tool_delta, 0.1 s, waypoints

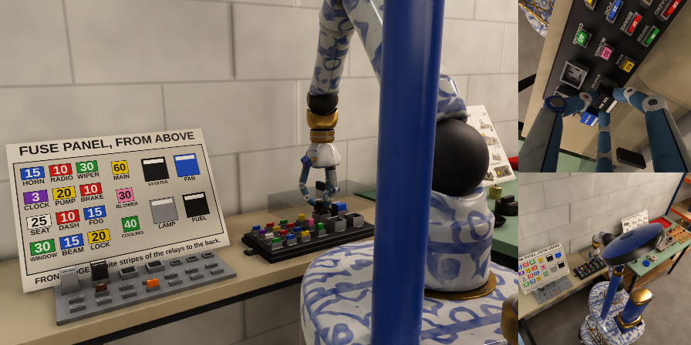R 151 296 962, 0 100 0, -47 0 88, 25, tips 0 -18 146, 19 11 147, -19 10 147. Base. Camera 376, -1 22 97, 100 3 0

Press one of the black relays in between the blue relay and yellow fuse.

R501500508499500500485t500512494i476491487m524492488 B500500500
